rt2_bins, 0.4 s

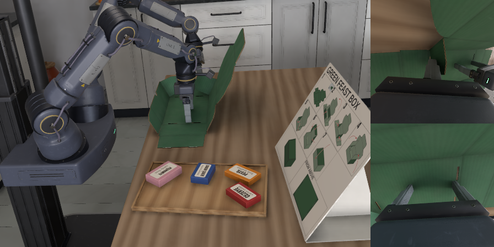R 460 78 15, 0 0 -100, 1 -100 0, 100. L 498 268 57, 16 -43 -89, -4 -90 43, 0. Base. Camera 616 -1375 699, -11 89 -45, 99 8 -8

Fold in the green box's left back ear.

0 128 128 128 128 128 128 23 141 87 116 134 122 131 255 128 128 128
